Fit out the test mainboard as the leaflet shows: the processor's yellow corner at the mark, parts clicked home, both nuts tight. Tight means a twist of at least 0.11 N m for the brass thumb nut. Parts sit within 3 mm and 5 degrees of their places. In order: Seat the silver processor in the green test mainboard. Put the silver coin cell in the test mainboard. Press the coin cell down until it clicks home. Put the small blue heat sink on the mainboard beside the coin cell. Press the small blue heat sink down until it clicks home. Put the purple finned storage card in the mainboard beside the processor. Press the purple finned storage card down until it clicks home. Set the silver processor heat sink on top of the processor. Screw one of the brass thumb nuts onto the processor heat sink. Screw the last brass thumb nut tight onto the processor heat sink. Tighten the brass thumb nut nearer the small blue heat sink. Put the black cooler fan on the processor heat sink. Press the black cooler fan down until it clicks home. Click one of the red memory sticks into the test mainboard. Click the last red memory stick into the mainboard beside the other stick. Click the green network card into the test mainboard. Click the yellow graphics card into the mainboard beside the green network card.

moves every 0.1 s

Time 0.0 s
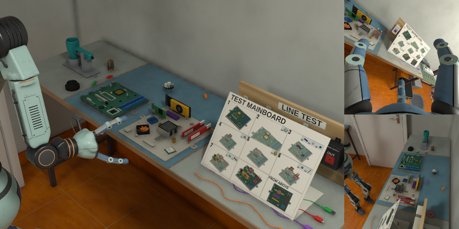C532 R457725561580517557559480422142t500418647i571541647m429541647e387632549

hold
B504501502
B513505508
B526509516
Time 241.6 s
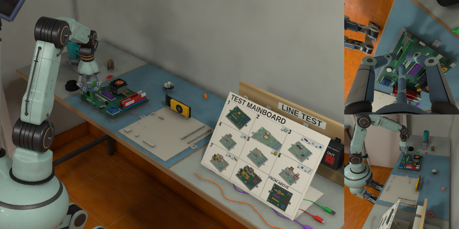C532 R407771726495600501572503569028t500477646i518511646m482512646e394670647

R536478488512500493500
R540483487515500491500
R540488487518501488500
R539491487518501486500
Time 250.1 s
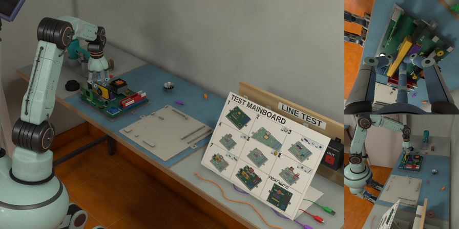C532 R419770727501600500572500569009t500480647i510506643m497506646e397672650

hold
hold
hold
R501500500499501501500
R502501500497502504500
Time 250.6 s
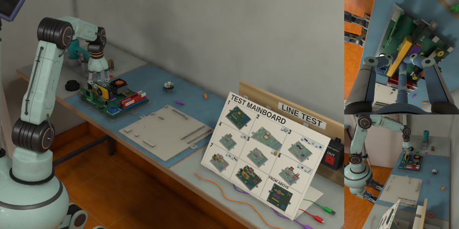C532 R419770727500600499573500569009t500480647i510506643m497506646e397672650

R503502501496502505500
R502503501
R500503500
R500503500
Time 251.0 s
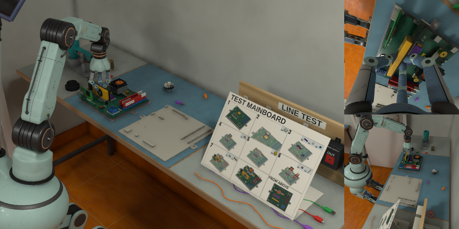C532 R419771727495600496574506567009t500480647i510506643m497506646e398674653

R500504500
R500504500
R500503500i499496499m505486494
hold
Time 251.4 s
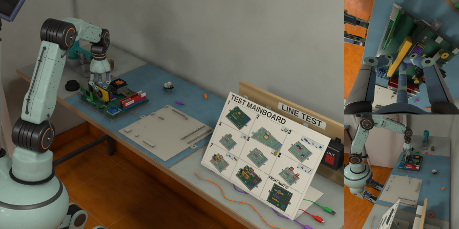C532 R419773727496600496574506567009t500480647i510506643m497505646e399674653

R500501500
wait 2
Rt500520490i493493496m509483490
R500504500t500531480i479485483m524476474
R500506500t500542467i466478465m535471453
R500509499t500542466i467478465m535471452
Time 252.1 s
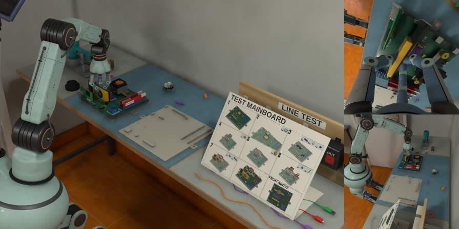C532 R419773727496600496574506567007t500481646i508506642m498506645e399674653

R499511499
R499513499t500539471i466479461m537474450
R499514499
R500515500t500538472
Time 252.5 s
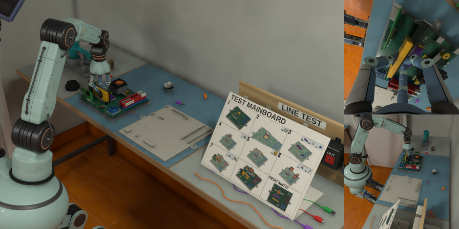C532 R419774727496600497574505567007t500483645i507507642m498507644e399674653

R500515500
R500516500i466478462
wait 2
R499510500t500521489i480487484m523483480
R499504500t500499500i499500500m501500500
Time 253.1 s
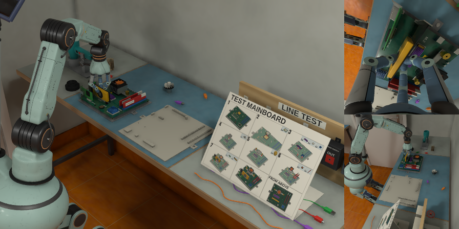C532 R419774727496600497574505567007t500483645i508507642m498507645e399674653

R499503500t500498500i501500500m498501500
R500502501500500500500t500496500i503501500m497501500
R500499500t500497500i502501500
R500496500m499500499
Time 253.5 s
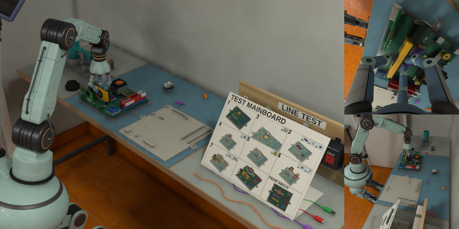C532 R419774727496600496574506567015t500478645i510509643m495509645e399674653

hold
Rt500503500
Rt500504500
hold
